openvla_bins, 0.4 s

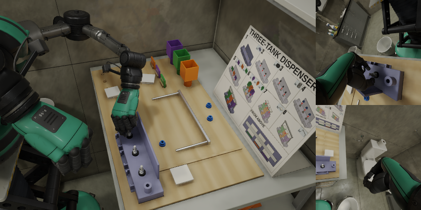R -144 101 491, -1 73 68, 95 22 -22, 0, tips 16 37 123, 17 49 125, 7 44 68, -10 41 61, -22 40 55. L -96 77 881, 20 79 58, 45 -60 66, 14, tips 15 -27 124, 15 -67 126, 6 -43 71, -9 -41 64, -21 -38 58. Base. Camera 729, 0 -73 -68

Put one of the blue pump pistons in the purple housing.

128 128 128 128 128 128 0 128 128 128 128 128 128 128 128 128 128 128 128 128 128 128 147 88 89 128 115 116 36 128 128 128 128 128 128 128 128 130 128 128 130 128 127 129 128 128 128
